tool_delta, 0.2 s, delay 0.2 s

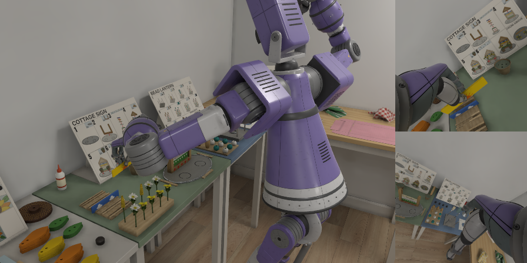R 369 210 1530, 0 100 0, -68 0 73, 96, tips 15 -12 123, 21 106 124, 4 106 125, -13 107 122. L -283 627 1186, -10 99 6, 85 12 -52, 2, tips 15 -38 124, 21 -55 126, 3 -54 125, -10 -40 66. Base. Camera 799, 0 39 92, 100 0 0

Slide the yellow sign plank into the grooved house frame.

R500500500 L577498441500500501498t501490497i500504499m501503498r500500500
